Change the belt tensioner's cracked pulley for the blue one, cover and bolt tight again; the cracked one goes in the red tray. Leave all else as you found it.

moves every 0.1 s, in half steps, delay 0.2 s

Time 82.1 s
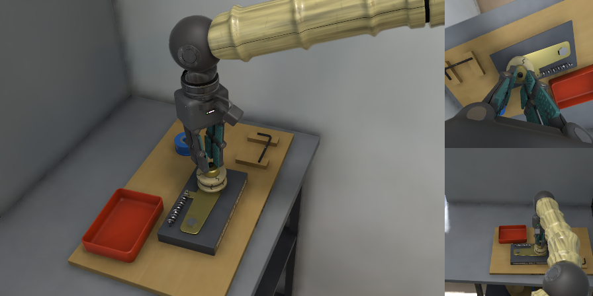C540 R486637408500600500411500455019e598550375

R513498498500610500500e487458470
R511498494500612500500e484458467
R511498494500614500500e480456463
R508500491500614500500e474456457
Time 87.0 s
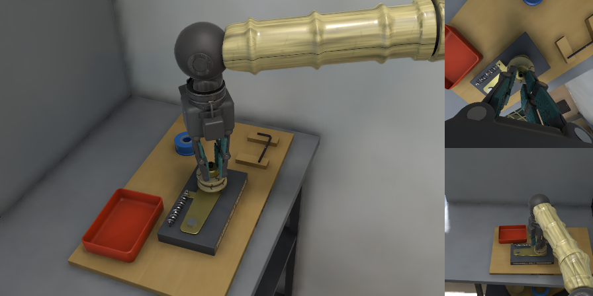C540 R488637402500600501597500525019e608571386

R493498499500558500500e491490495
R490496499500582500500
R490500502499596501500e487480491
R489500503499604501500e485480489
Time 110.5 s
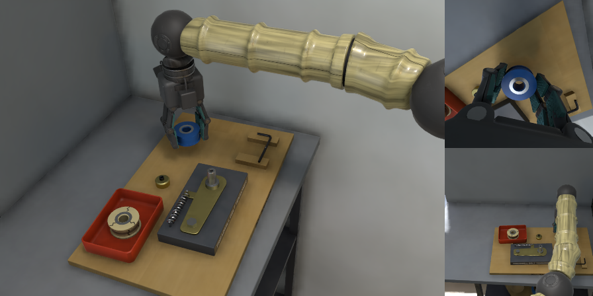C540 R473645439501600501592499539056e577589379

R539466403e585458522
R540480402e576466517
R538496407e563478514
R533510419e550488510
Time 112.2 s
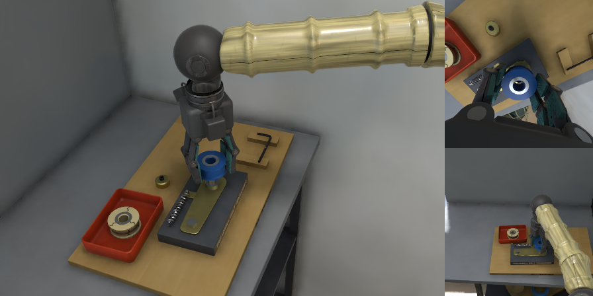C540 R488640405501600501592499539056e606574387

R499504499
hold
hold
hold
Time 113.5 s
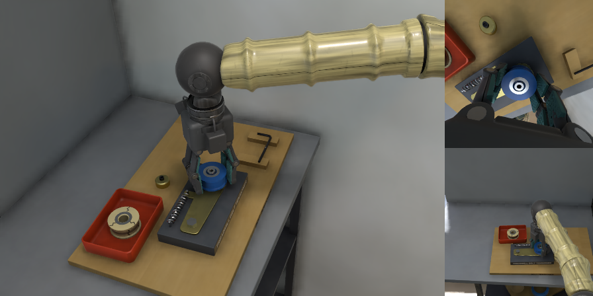C540 R487647405501600501592499539056e606578388

hold
R500500500
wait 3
R500500500500500500518
hold
hold
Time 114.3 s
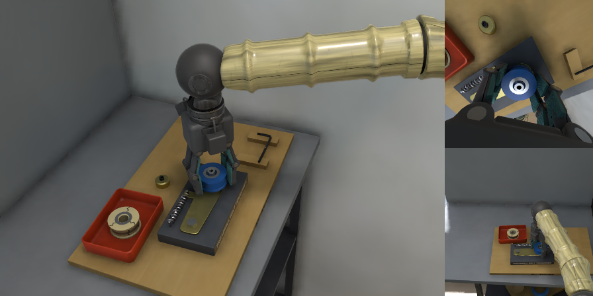C540 R487648405501600501592499539056e606578388

hold
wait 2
R500490500
R501480499
R500462497
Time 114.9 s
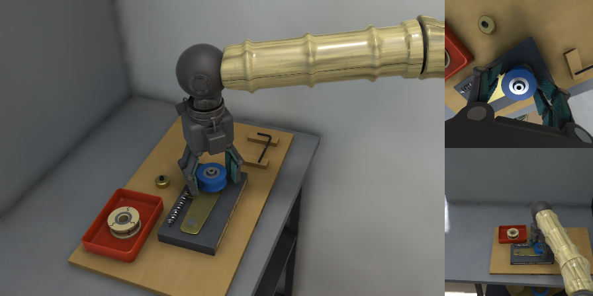C540 R487648405501600501592499539074e606578388

R496450499500500500476e497480495
R478448507
R453458517
R421484528
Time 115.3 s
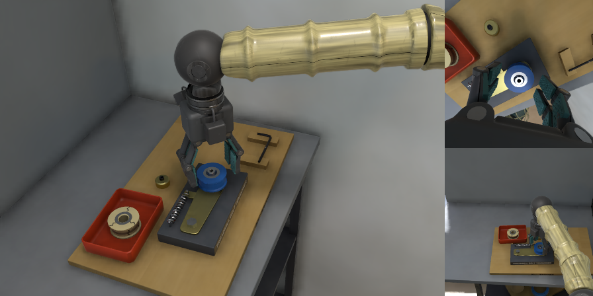C540 R487640405500600501592499539072e606575387

R398512535e386532468
R403544533e389552468
R423564525e411554471
R457560515e450544484
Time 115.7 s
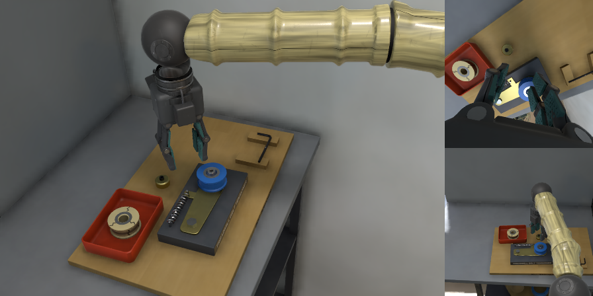C540 R472636411501600500592499539050e589576382

R481544507e478524494
R495522503e497510500
R500508500
hold
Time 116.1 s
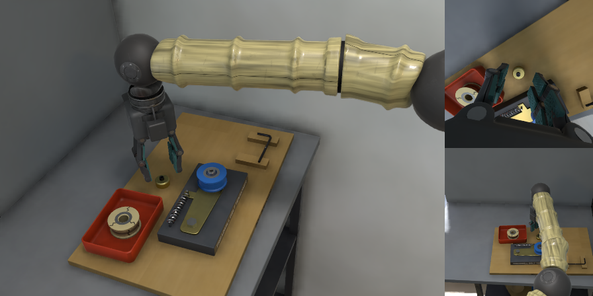C540 R461648415501600500592499539050e575585378

hold
R500508500
R499518501
R499526501
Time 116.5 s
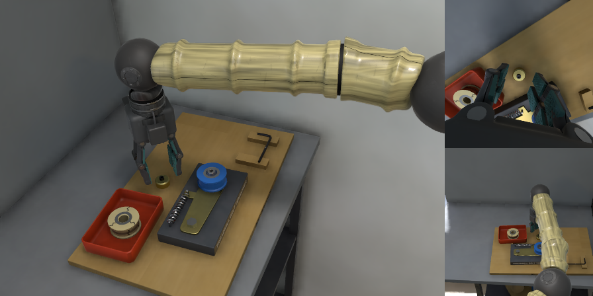C540 R461649415500600501592499539050e575586378

R500526500
R501524499
R500520500
R500512500
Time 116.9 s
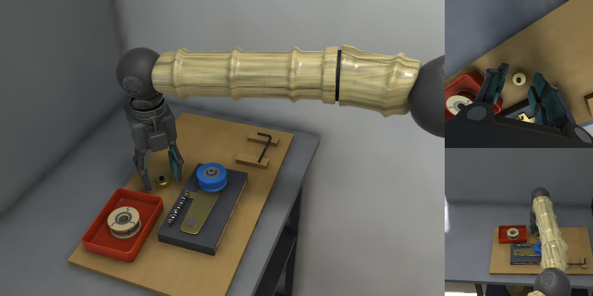C540 R461654415501600501592499539050e575588378

hold
hold
R500498500500500500469
hold
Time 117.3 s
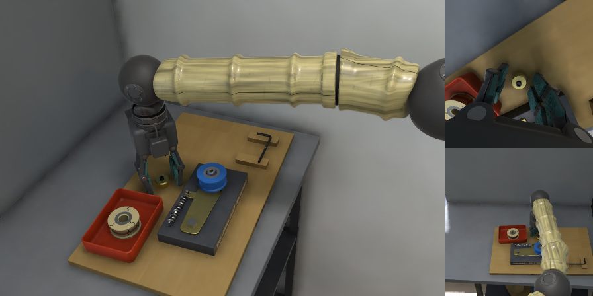C540 R461656415500600501592499539050e575589378

hold
hold
hold
R500502500
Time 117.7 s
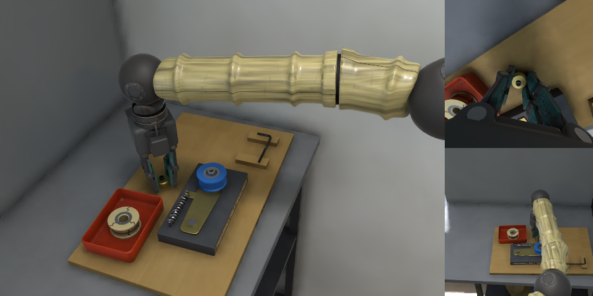C540 R461656415500600501592499539025e575589378

hold
R500502500500500500490
hold
hold
hold
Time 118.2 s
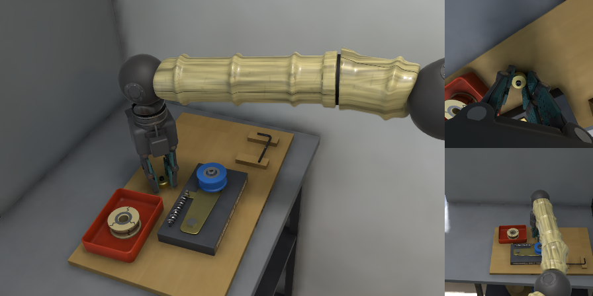C540 R461656415500600501592499539025e575589378

hold
R500496500
R500488500500498500500
R501470499500486500500e506492500
R507452495500474500500e511482502
R525432490500462500500e532464510
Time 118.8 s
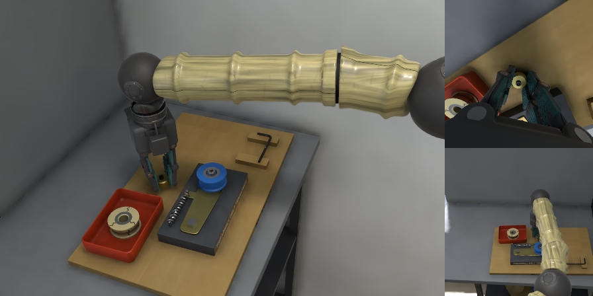C540 R461655415500600501591499541025e575588378

R544420483500452500500e555452517
R568428475500444500500e581456527
R586446470499442499500e598466532
R590474468497444497500e599482530
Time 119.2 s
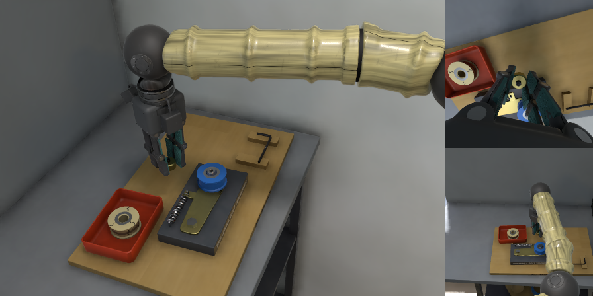C540 R468640412500600502575499567025e582581380

R581498470497446497500e588496525
R553514480499454499500e559508518
R526520489499466499500
R508516494499482499500
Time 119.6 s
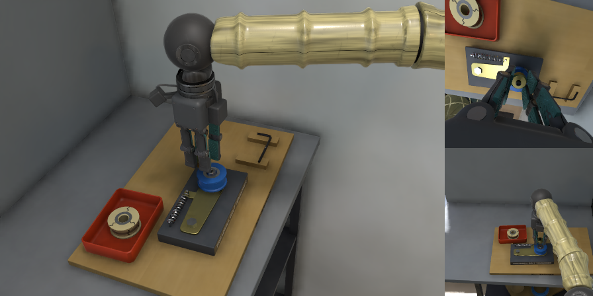C540 R485636406500600502542499591025e603576387

hold
hold
R500502500
R500506500
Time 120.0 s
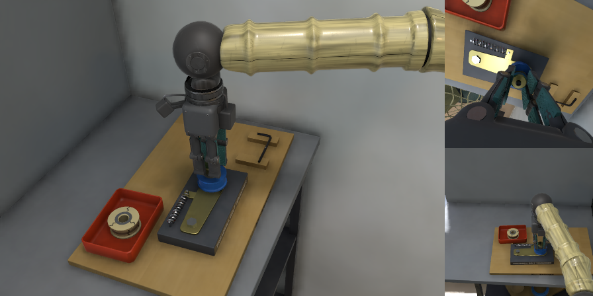C540 R487638405500600501531499595025e607578388

R500508500
R500512497
R500514500
R500518500
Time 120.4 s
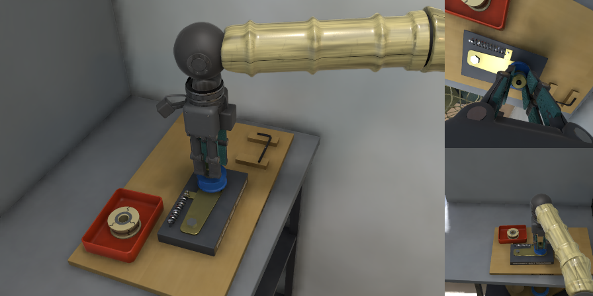C540 R487638405500600501531499595026e607578388

R499520499
hold
hold
hold
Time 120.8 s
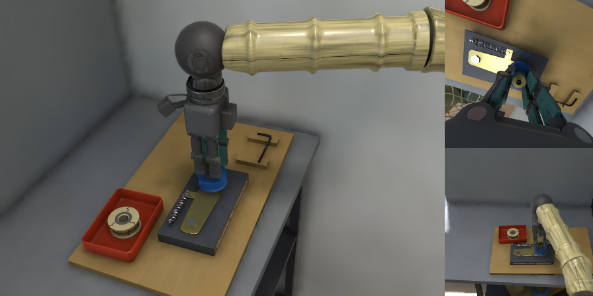C540 R488638405500600500531500595026e607578388

hold
hold
hold
hold
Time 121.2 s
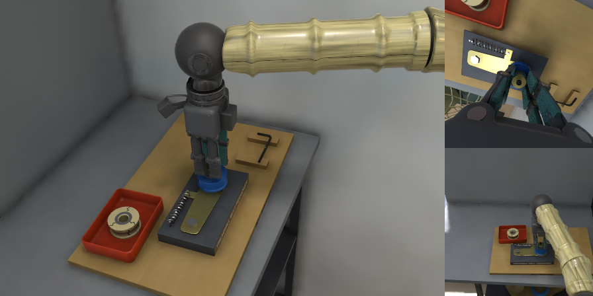C540 R488639405499600502531498595026e607578388

R500506497489502501500
hold
hold
R498500496
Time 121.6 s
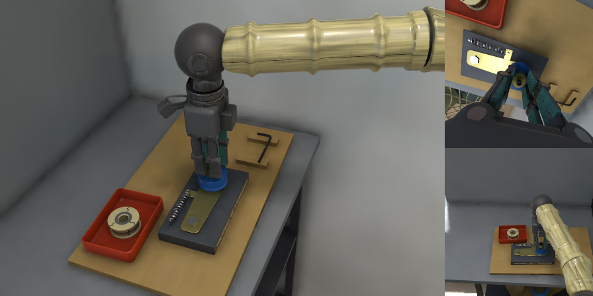C540 R488639406500600502531498595025e607578388

hold
hold
R498496496
R498492496500500500513
R498490496
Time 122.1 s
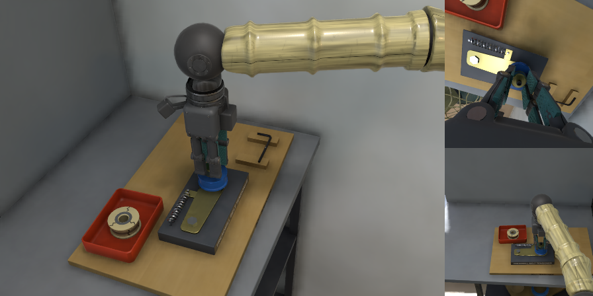C540 R488639406500600502531498595025e607577388

hold
hold
hold
hold
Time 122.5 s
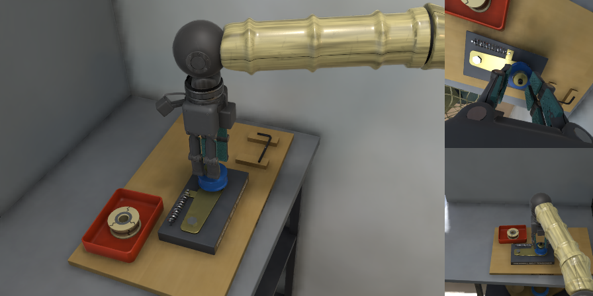C540 R487637405500600503531497595038e607576388

R504498498497498500500
R510498498494498500500
R515498498
R517498496
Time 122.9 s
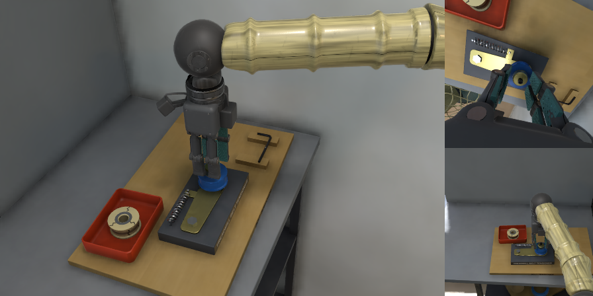C540 R488637405500600501531499595038e607577388

R511498497
hold
hold
hold
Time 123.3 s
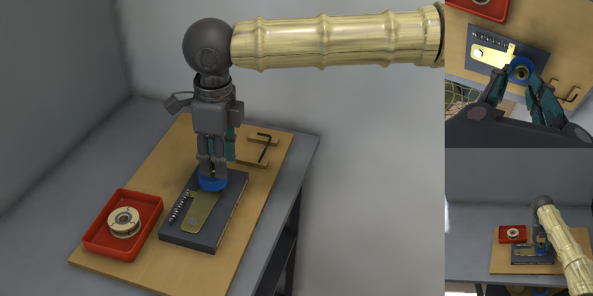C540 R491637405500600500531500595038e611576388

R500500500500500500462
hold
hold
hold
hold
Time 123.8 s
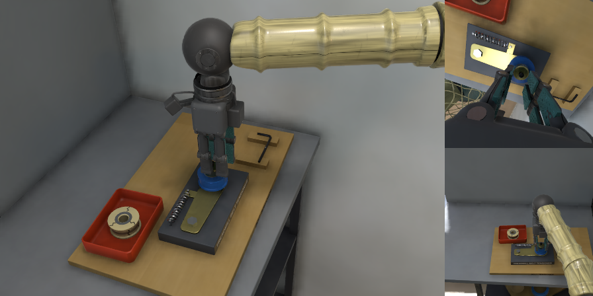C540 R491637405500600500531500595017e611576388

hold
hold
R500498497500508500500e499504501
R500498497500516500500e500500500
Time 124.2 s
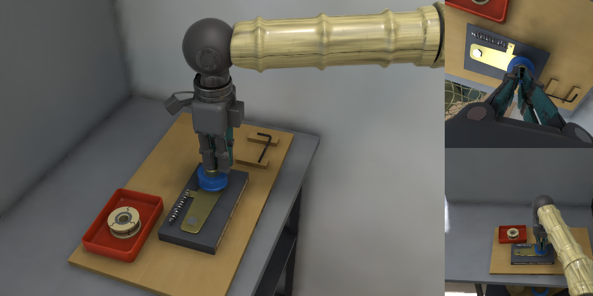C540 R491637405500600500531500595008e611576388

R498498496500528500500
R497498495500542500500e497492497
R495498493500558500500
R494498492500572500500e497484495
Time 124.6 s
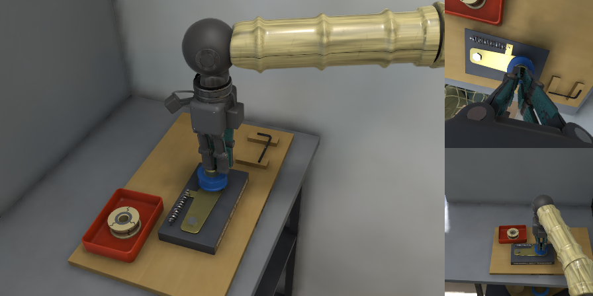C540 R491637405500600500542500591008e610576388

R493500493500588500500e494486495
R490500493500600500500e491480492
R488500495500604500500e488476489
R489500498500604500500e487474488
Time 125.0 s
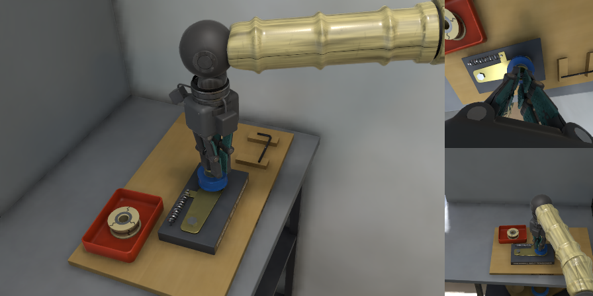C540 R490637403500600500582500557008e609573387

R489500501500604500500e485478489
R487500502500606500500e487476488
R490500505500608500500e485474487
R490500508500608500500e485474487
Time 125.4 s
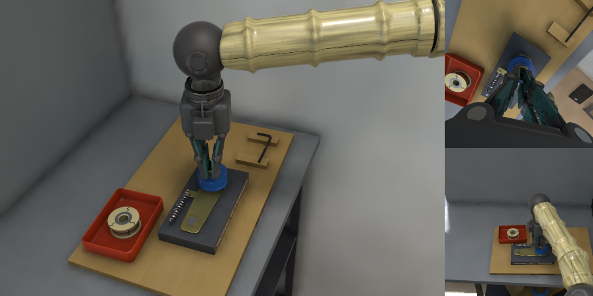C540 R487637403500600500598500482008e606568385

R492500509500608500500e485476487
R493500510500610500500e486474485
R496500510500610500500e488470484
R501500511500610500500e488470484
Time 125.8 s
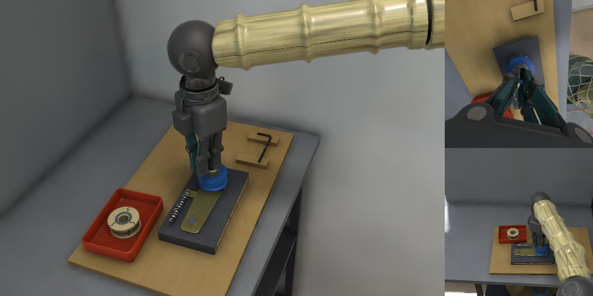C540 R485637404500600500563500422008e603562382

R503500511500610500500e488470484
R505500510501610499500e489470482
R508500510501610499500e489468482
R509500508500610500500e490466481
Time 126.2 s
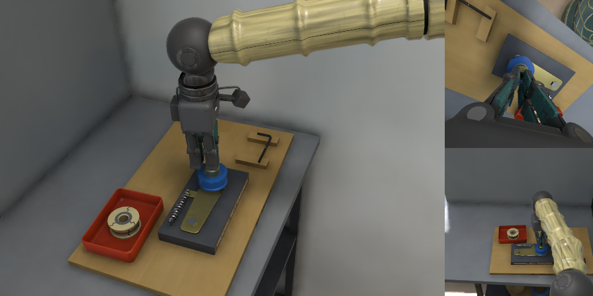C540 R485638407500600500475500403008e600556379

R510500507501610499500e489462477
R513500504501610499500e489462477
R513500501500610500500e489460474
R514500499499610499500e486460471
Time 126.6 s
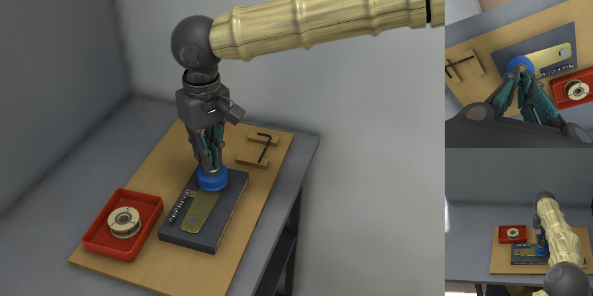C540 R486638409500600501412501453008e598549374

R512500495499608499500e484460470
R511500494499608499500e483458466
R510500492499596499500e481464467
R507500493499578499510e483472471
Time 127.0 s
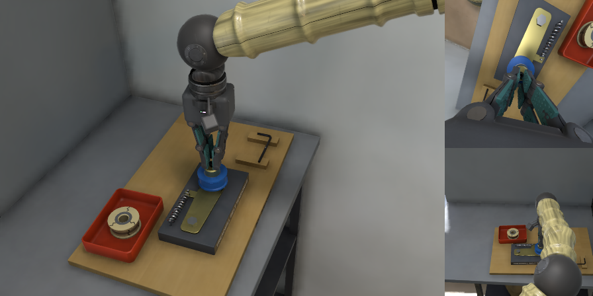C540 R489638409500600500406500533008e595540369

R505500494499550499500e489482482
R503500497501520499500e495492493
hold
hold
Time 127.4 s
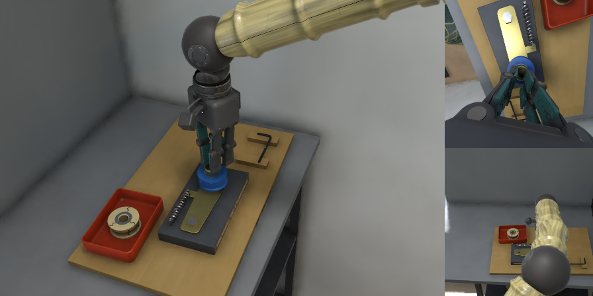C540 R491638408500600500440500580019e592534363

hold
R496498502500470500500
R493498505500438500500
R492500506499412499500e517536532
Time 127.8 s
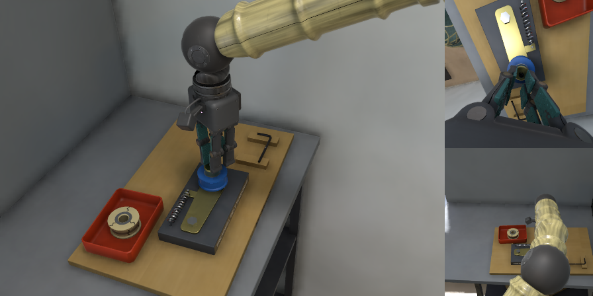C540 R491638408501600501441500581019e592534362

R492500506500398500500e520544537
R489500503500392500500e517544534
R489500501500388500500e513542530
R487498499500388500500e510540528
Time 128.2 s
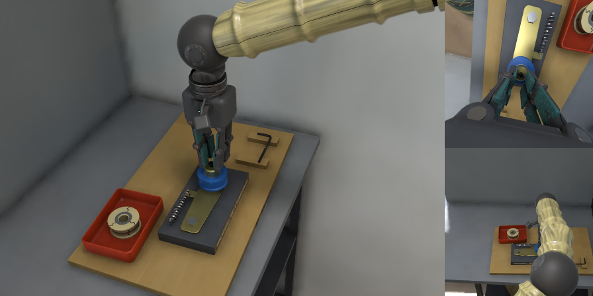C540 R489638409501600500405501533019e595541368

R487500496500388500500e510538525
R488500492500390500500e507536522
R490500491500390500500e510538522
R494500489500388500500e511534521
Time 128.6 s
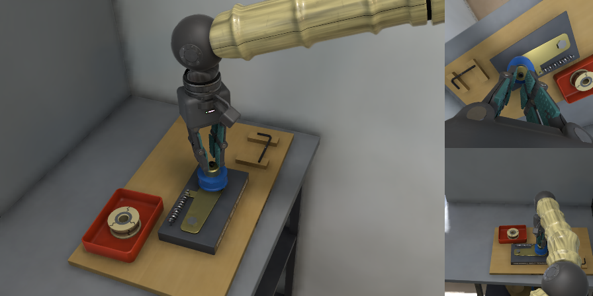C540 R486637409501600501413501451019e598549375

R497500489500388500500e511530518
R498500487500390500500e512530516
R499500486500390500500e512530516
R502500489500390500500e515528516
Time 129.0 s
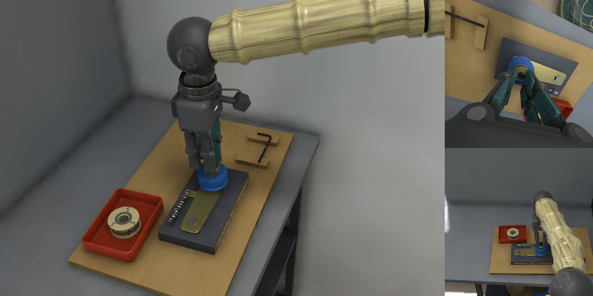C540 R485637407500600501478501403019e600557379

R505500488500390500500e515528516
R507500490500392500500e515526513
R508500491500394500500e515526513
R510498495500394500500e515526513
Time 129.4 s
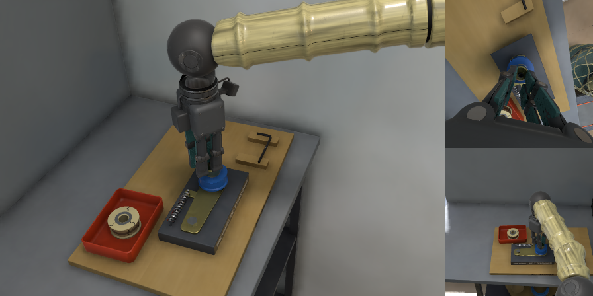C540 R485637405500600501548501412019e603563382

R511500497500394500500e515526513
R511502497500394500500e515528513
R510500501500396500500e515524511
R511500502500398500500e510522509
